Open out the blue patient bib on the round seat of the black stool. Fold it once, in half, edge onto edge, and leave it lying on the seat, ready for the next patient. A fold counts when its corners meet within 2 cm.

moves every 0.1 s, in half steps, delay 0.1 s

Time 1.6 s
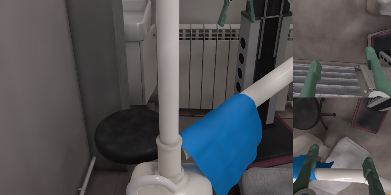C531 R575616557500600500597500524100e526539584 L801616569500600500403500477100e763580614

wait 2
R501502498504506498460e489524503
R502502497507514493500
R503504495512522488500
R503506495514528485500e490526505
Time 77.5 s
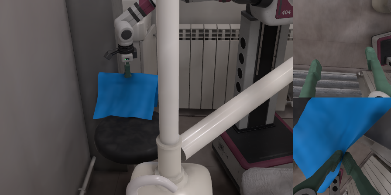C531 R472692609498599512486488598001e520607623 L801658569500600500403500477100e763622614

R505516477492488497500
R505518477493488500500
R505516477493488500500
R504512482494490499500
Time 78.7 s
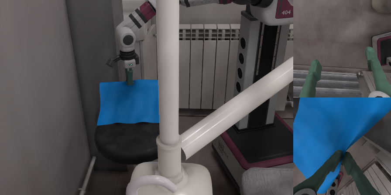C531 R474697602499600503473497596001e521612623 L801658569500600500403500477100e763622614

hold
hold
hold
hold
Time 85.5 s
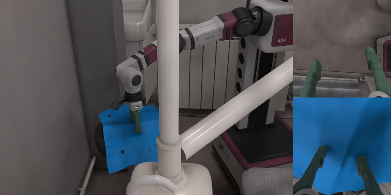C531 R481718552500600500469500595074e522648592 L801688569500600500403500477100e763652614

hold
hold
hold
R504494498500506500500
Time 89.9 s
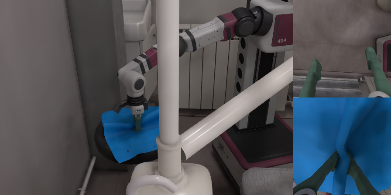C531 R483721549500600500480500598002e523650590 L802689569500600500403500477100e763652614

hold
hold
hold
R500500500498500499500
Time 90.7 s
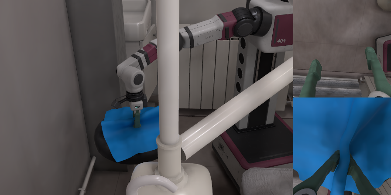C531 R483714549500600496481504598001e522646593 L801688569500600500403500477100e763652614

R504424490482500496500
R502432485481498493500
R500434481482498491500
R499434476477498491500
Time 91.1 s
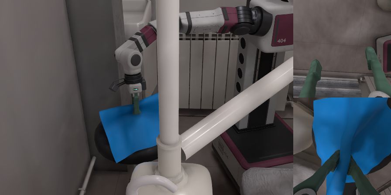C531 R483698546504598483480518596001e520630598 L801688569500600500403500477100e763652614

R497434470472498488500e509448494
R497440467469498486500e506466494
R496446469465498485500e503484502
R495454474463496487500e497498512
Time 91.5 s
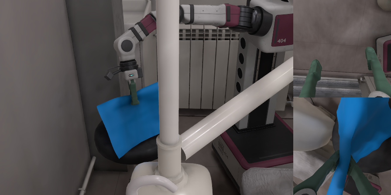C531 R483684540514592464482539590001e521619597 L801688569500600500403500477100e763652615

R498458477462496489500e496508518
R500464481464498490500e495512520
R500474486464498490500e494508525
R501486491463498491500e495512527
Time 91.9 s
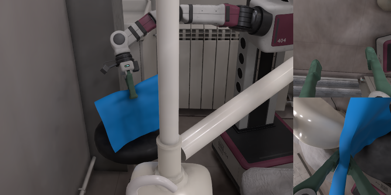C531 R482675535522577441484563576001e521619600 L801688569500600500403500477100e763652614

R500498500464500494500e494518532
R501514506464504494500
R502532513464506497500
R501548524469508500500
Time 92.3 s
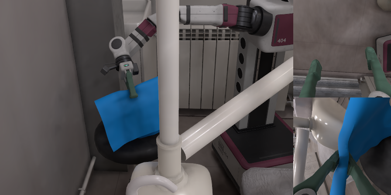C531 R483676535524557422488582556001e520623607 L801688569500600500403500477100e763652614

R501564533480510502500
R498572541493508503500
R494570548504506505500
R491568553511504505500
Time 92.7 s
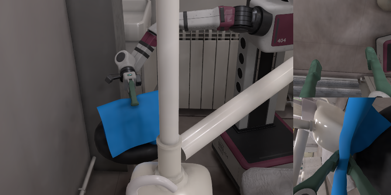C531 R482691543518547414490588546001e520636618 L801688569500600500403500477100e763652614

R489564556518500504500
R487562560521500504500
R485562562526500504500
R487558560530500505500
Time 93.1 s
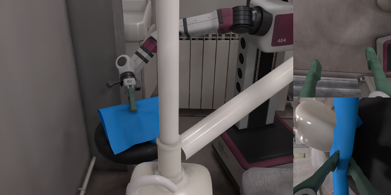C531 R480705556515559421488581558001e522647623 L801688569500600500403500477100e763652614

R489552556532500506500
R489542548529500506500
R492528535523500505500
R496516521515500502500
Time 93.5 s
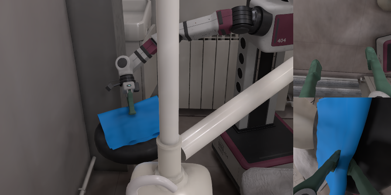C531 R477716568513575435485566574001e523651623 L801688569500600500403500477100e763652614

R497506508508498503500
hold
hold
hold
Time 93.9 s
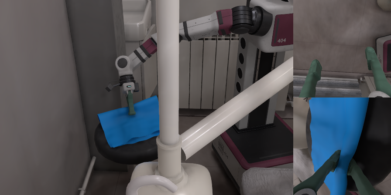C531 R477717569512579439484562577001e523651623 L801688569500600500403500477100e763652614

R500502500
R500504500500502500512
R500502500
R500496500500500500518
R500494500
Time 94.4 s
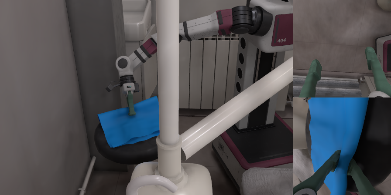C531 R477717569512578439484562577001e523651623 L801688569500600500403500477100e763652614

R500496500500500500520
R500496500
R500496500500500500510
R500496500
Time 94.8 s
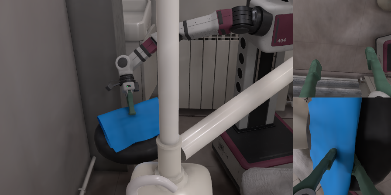C531 R477716569512578439484562577025e523650623 L801688569500600500403500477100e763652614

R500496500500500500508
R500496500
R500496500500500500511
R500496500
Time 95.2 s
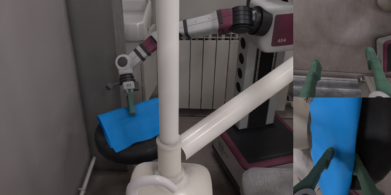C531 R477716569512579439484562577038e522649624 L801688569500600500403500477100e763652614

R502496501
R500498507
R498500515500500500505
R495498520
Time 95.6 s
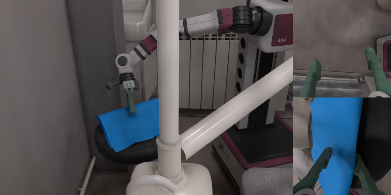C531 R477715570512579439484562577046e522648624 L801688569500600500403500477100e763652614

R495496523500500500507
R495494523
R494490525500500500508
R494486525
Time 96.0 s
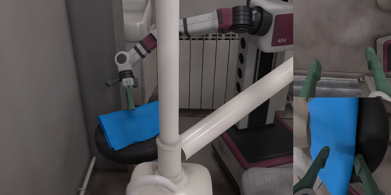C531 R476714575512579439484562577058e523647626 L801688569500600500403500477100e763652614

R496486521
R499490513
hold
hold
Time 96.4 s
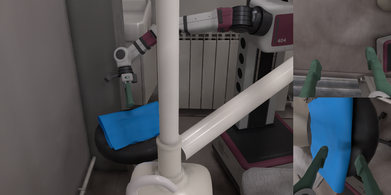C531 R475711579512579439484562577064e523645628 L801688569500600500403500477100e763652614

hold
R499484497506498499500
R499466494513494498460
R503466492523492498460
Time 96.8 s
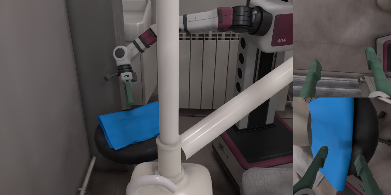C531 R475709579513580442483560579064e522643628 L801688569500600500403500477100e763652614

R506478487532492498460
R505490480534494502460
R505500470534496507460
R505504454533494511460
